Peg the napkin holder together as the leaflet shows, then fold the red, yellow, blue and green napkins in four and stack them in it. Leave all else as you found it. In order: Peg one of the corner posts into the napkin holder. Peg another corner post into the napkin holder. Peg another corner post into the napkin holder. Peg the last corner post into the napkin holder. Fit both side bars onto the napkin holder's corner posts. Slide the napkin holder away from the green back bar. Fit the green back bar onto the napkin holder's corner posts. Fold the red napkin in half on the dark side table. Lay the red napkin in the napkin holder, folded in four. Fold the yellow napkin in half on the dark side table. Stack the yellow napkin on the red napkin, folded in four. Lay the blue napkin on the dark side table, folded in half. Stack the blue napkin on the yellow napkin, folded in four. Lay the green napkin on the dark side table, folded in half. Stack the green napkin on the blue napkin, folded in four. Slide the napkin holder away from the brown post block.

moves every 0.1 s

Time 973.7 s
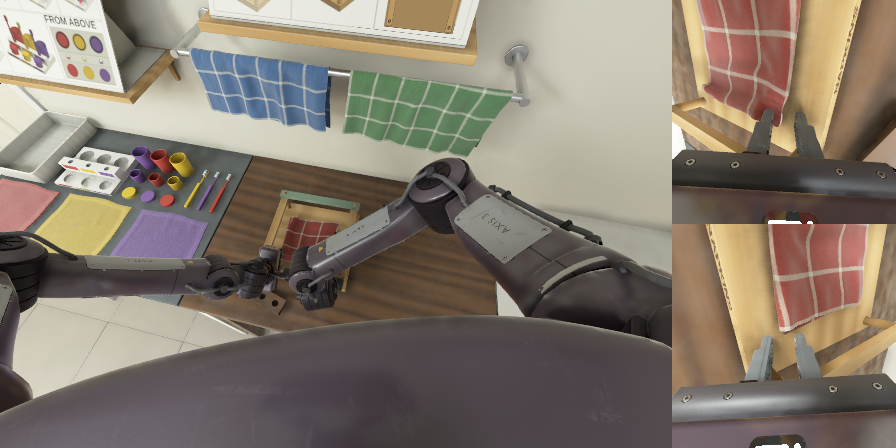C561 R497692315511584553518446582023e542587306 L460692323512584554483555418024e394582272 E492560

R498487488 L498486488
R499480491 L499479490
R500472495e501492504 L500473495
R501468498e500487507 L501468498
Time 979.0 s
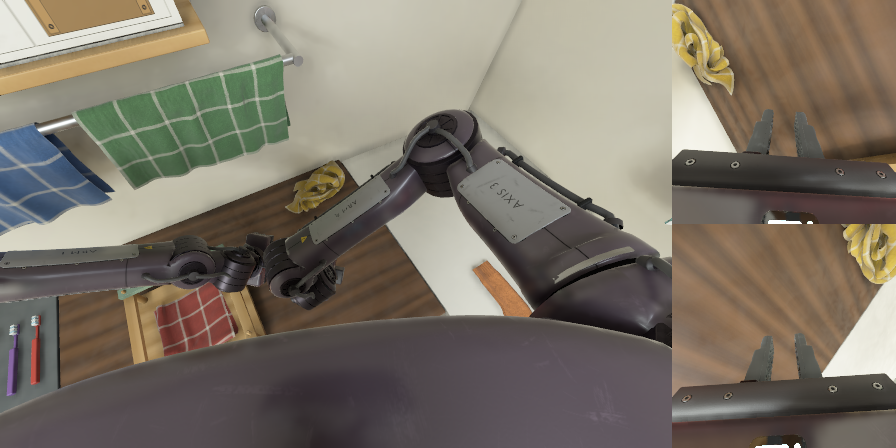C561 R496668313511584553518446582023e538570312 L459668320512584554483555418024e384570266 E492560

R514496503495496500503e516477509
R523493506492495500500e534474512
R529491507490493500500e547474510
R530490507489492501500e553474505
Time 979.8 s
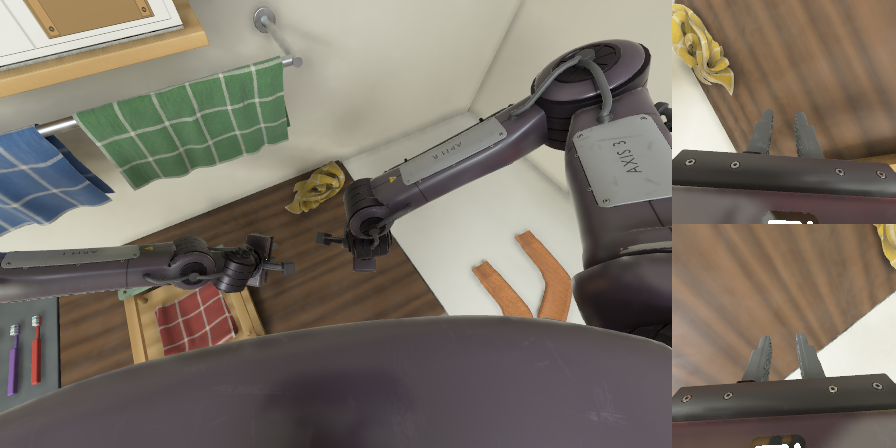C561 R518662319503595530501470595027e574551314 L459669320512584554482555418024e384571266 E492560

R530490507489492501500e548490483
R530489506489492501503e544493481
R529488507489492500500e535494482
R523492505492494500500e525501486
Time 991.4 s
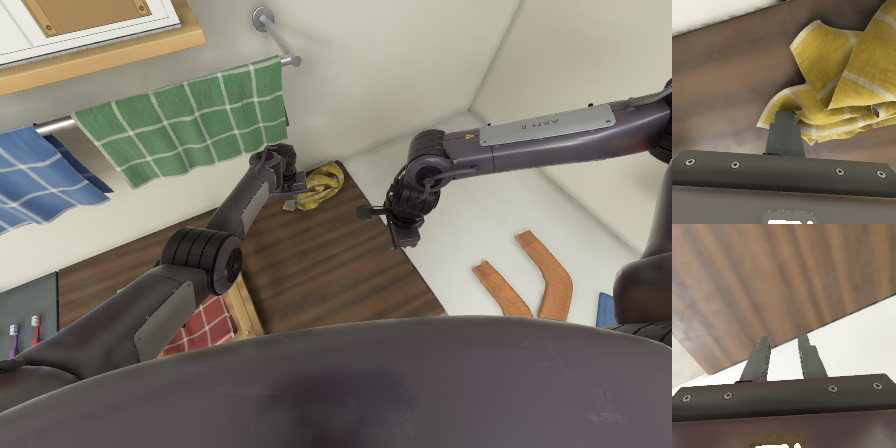C561 R534655323498600508485492599030e597547304 L465685369501600501599499514000e451597284 E492560

hold
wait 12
L498501496
hold
L498502496
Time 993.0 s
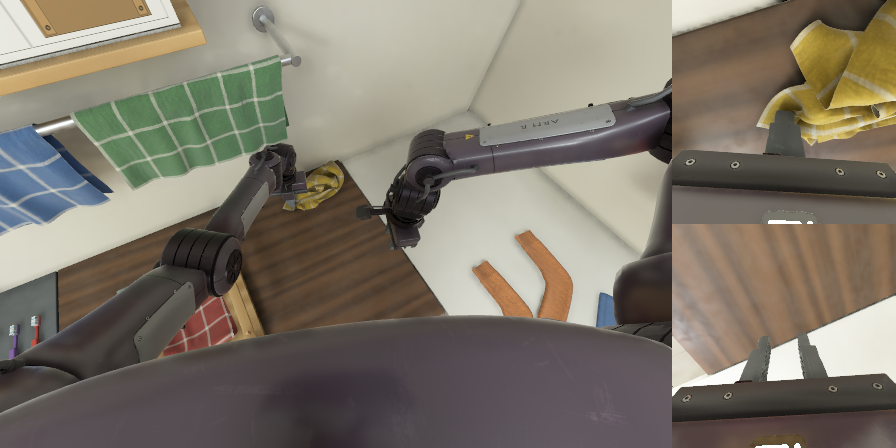C561 R534655323498600508485492599030e597547303 L465684369500600501599499514000e451597284 E492560

hold
hold
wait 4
L498501495
hold
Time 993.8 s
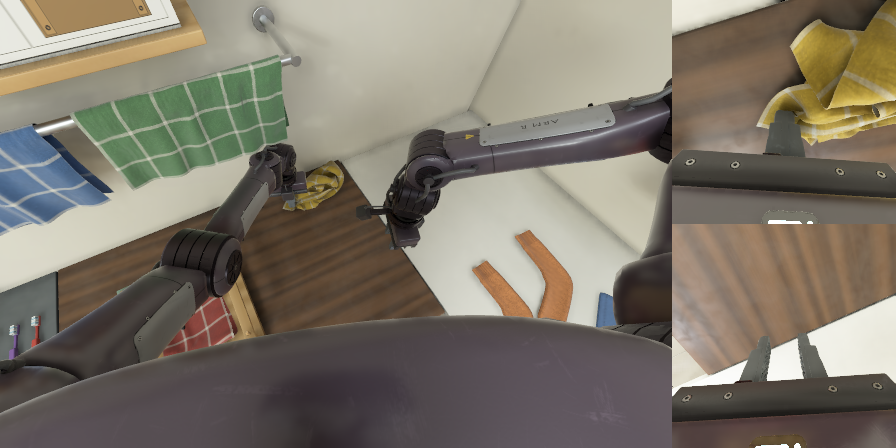C561 R534655323498600508485492599030e597547303 L465684368500600501599499514000e451598284 E492560

L498502496
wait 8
L498501496
hold
hold
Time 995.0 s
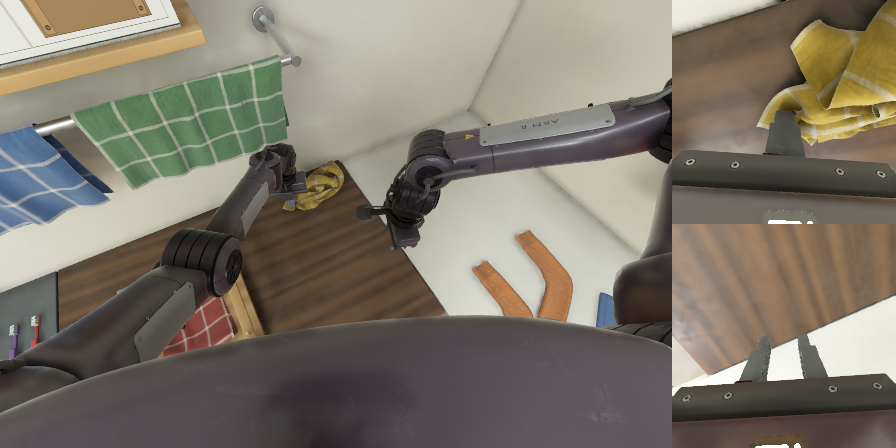C561 R534655323498600508485492599030e597547303 L465684368500600501599499514000e451598284 E492560

L498502496
hold
hold
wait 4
L498499495
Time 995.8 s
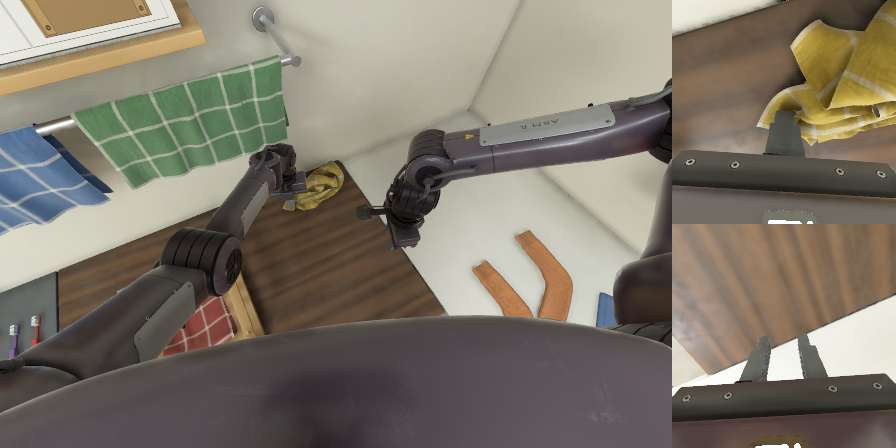C561 R534655323498600508485492599030e597547303 L465685369501600501599499514000e451597284 E492560

L498496493
L498491492500500501500
L498488492
L498487491
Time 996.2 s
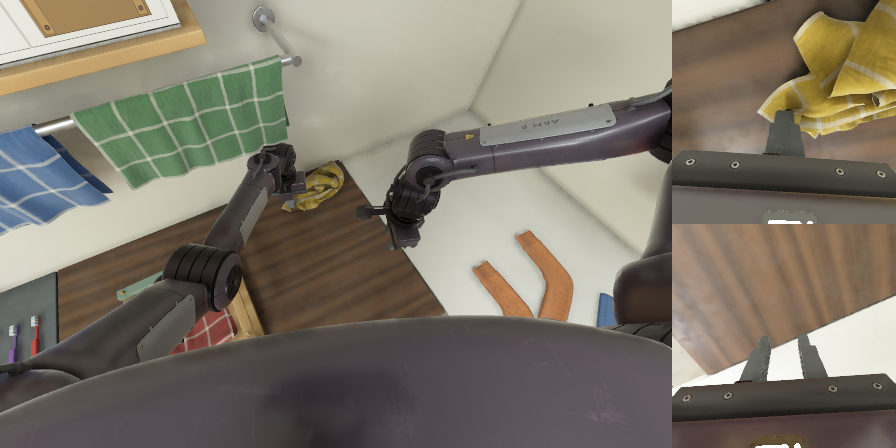C561 R534655322498600508485492599030e598547303 L465682366500600501599500514000e450603279 E492560

L498488491
L498491490501500500500
L497493489502501500500
L496493487502502501500
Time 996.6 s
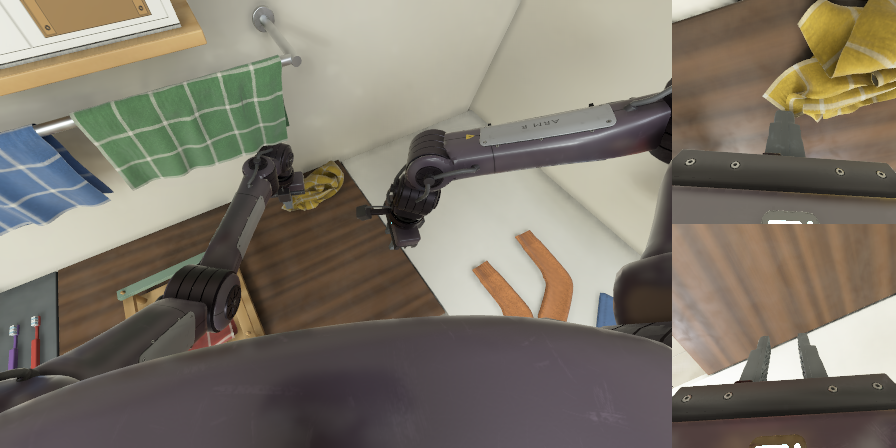C561 R534655323498600508485492599030e597547303 L464678362499600502599500514000e449609272 E492560

L496493487502503501500
L497495487
L497495487501502500500
L496494488502502500500
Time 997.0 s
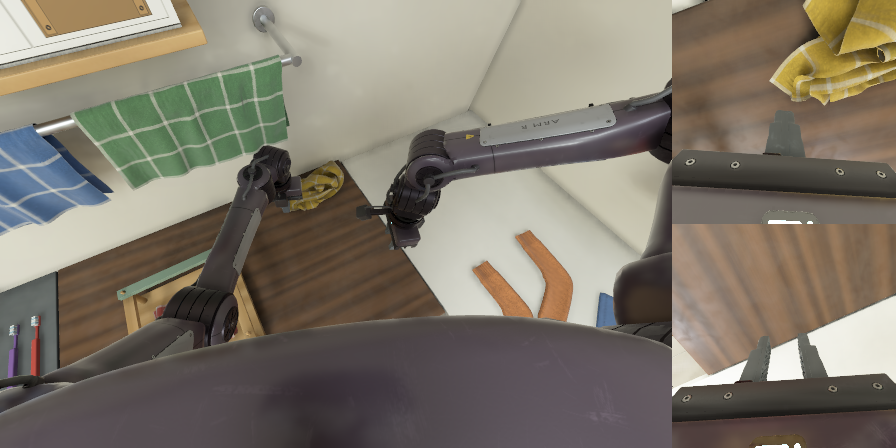C561 R534655323498600508485492599030e598547303 L463675357499600505599501510000e447614265 E492560

L496494488502502500500
L497495487502502500500
L497495488502502500500
L497496491
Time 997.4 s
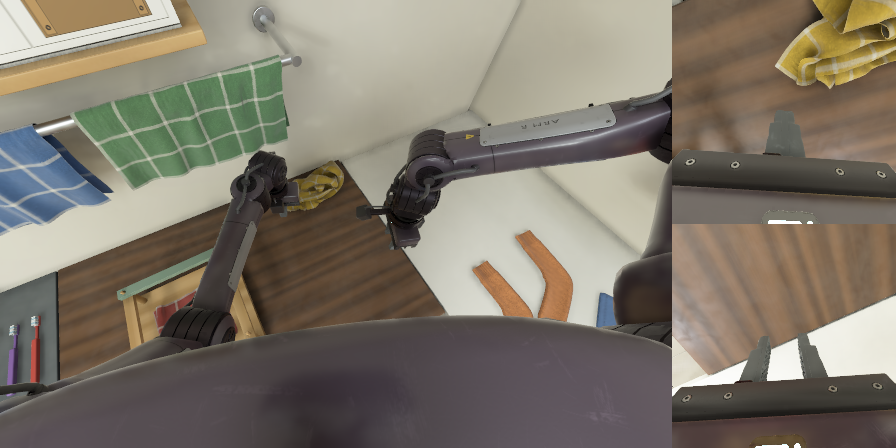C561 R535655323498600508485492599030e598547303 L462673352499600508600501507000e446618258 E492560

L498497494500501500500
L499498496
L499499498
hold
hold
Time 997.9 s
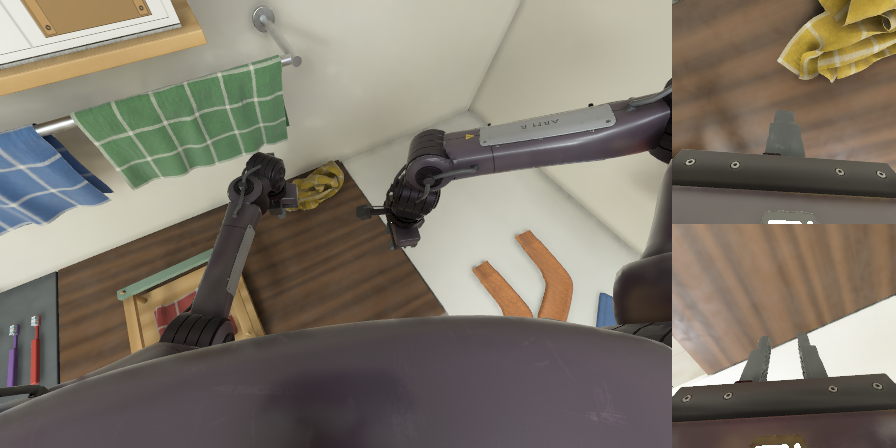C561 R534655323498600508485492599030e597547303 L461672351499600508600501506000e446619257 E492560

L500501503500499500509
L501502508499498500523
L501503513499497500500
L501504517498497499538
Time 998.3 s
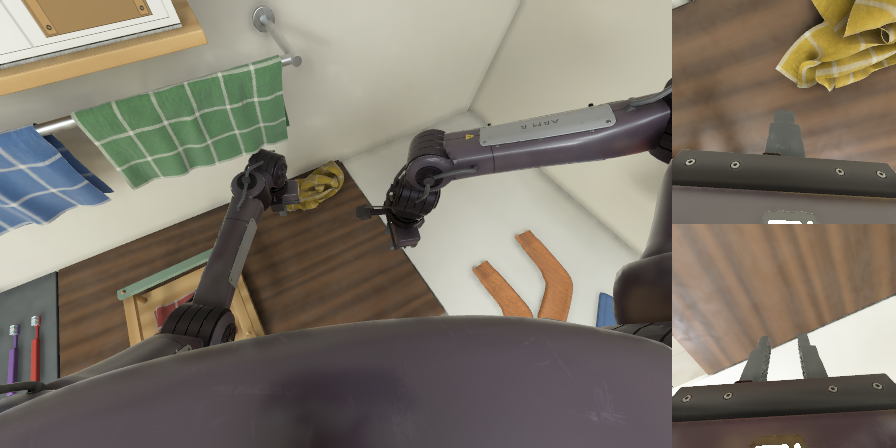C561 R534655323498600508485492599030e597547303 L462673355498600507600501509000e446616262 E492560

L502505519498496499500
L503504518498496500530
L501503513
L500501508500498500500
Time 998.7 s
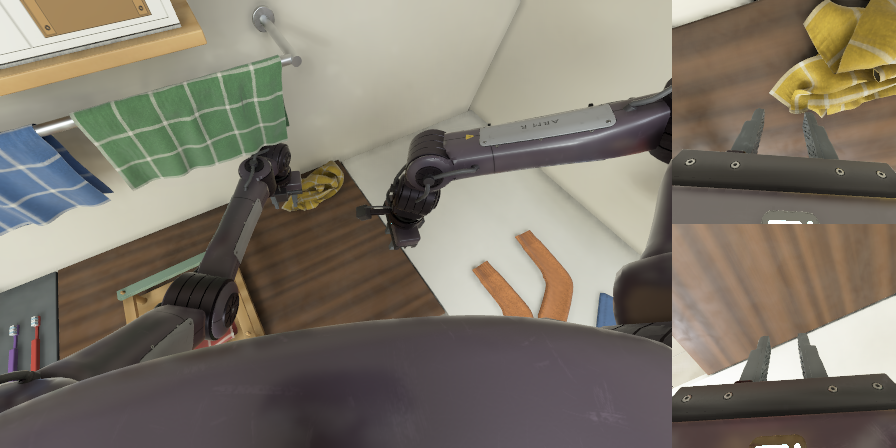C561 R534655322498600508485492599030e597547303 L463676362498600503599501514043e448610271 E492560

L500500503
hold
hold
L497501499499498500493
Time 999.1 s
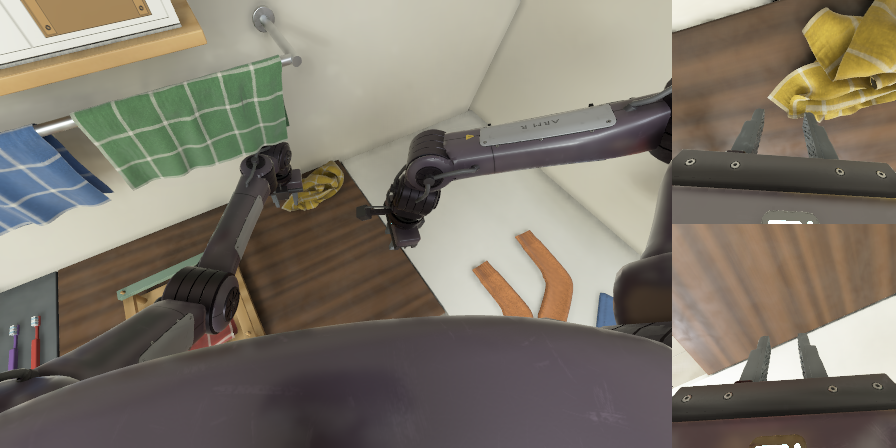C561 R534655323498600508485492599030e598547303 L463676364499600504599501515043e448609273 E492560

L495504500499495500500
L494506502499492499500
L492506502499490499500
L492506501499491500500
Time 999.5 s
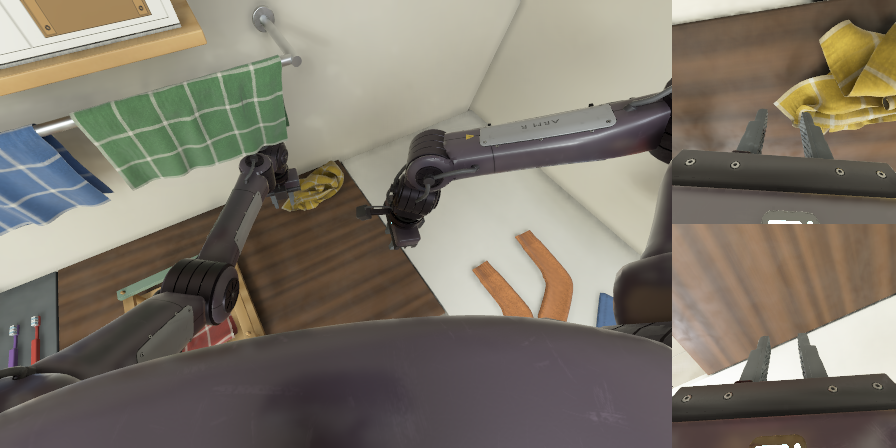C561 R534655323498600508485492599030e598547303 L460679365499600501596501528036e448606275 E492560

L494507500499493500493
L497507500
L499507499500499500493
L499507499
